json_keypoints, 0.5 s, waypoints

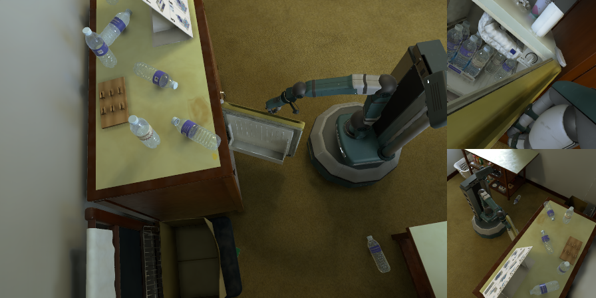R 535 -86 584, 2 -1 -100, 98 -20 2, 0, tips 15 42 123, 21 50 125, 4 49 125. Base. Camera 712 637 2001, 7 -36 -93, -99 10 -12
{"arm": {"points": [532.4, -84.8, 703.6, 525.4, -84.0, 583.4, 545.0, -88.0, 583.9], "thumb": [14.8, 42.3, 123.5], "index": [21.5, 50.2, 125.4], "middle": [4.3, 48.6, 124.6]}, "base": [0.0, 0.0, 0.000]}

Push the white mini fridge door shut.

{"arm": {"points": [561.4, 29.7, 702.1, 573.2, 30.0, 582.3, 592.8, 30.5, 585.9], "thumb": [18.1, 68.0, 110.8], "index": [19.2, 32.0, 116.2], "middle": [4.8, 41.1, 120.1]}}
